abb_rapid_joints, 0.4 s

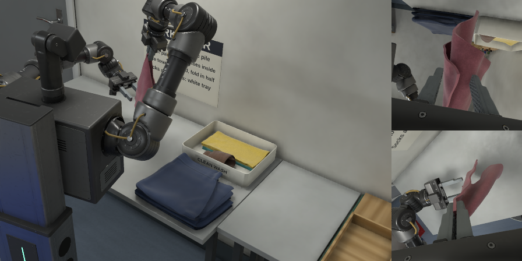R joints 141 14 -120 90 -48 40 34, 561 -57 1141, 21 30 -93, -53 -76 -37, 3. L joints 86 14 -88 50 -67 70 21, 573 14 948, -46 -85 -26, 88 -48 0, 44. Torso joints 624. Base. Camera -896 -768 1847, 80 28 -54, 36 -93 5
T_ROB_R: MoveAbsJ [141.2,13.7,-119.8,90.0,-48.4,40.3,33.6], vmax, fine, tool0;
T_ROB_R: g_MoveTo 2.8;
T_ROB_L: MoveAbsJ [86.0,14.0,-88.3,49.9,-67.1,70.3,21.4], vmax, fine, tool0;
T_ROB_L: g_MoveTo 44.2;
Set_torso [624.0];
Set_base [0.0,0.0,0.0];

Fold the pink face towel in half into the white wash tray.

T_ROB_R: MoveAbsJ [141.2,13.7,-119.8,90.0,-48.4,40.3,33.5], vmax, fine, tool0;
T_ROB_R: g_MoveTo 0.4;
T_ROB_L: MoveAbsJ [83.6,14.1,-83.1,52.6,-68.5,65.1,22.4], vmax, fine, tool0;
T_ROB_L: g_MoveTo 41.2;
